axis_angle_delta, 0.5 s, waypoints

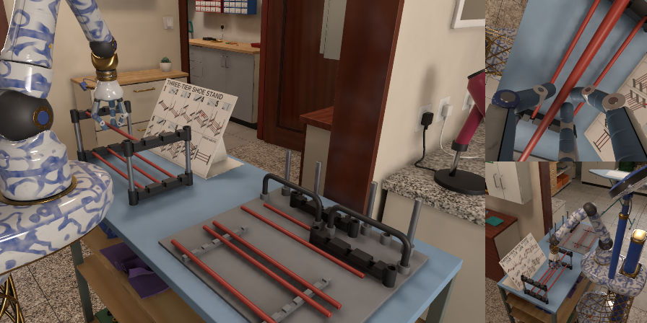R 360 284 989, 2 7 -100, 100 0 2, 19, tips 0 -24 146, 11 8 145, -12 8 144. Base. Camera -102 -852 1366, 62 68 -40, 74 -67 2

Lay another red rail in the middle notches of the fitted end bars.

position: 0.0 -0.2 1.9; gripper: 3.0; thumb: 0.0 0.0 0.0; index: 0.9 0.4 0.1; middle: -0.8 0.3 0.2
base: 0.0 0.0 0.0
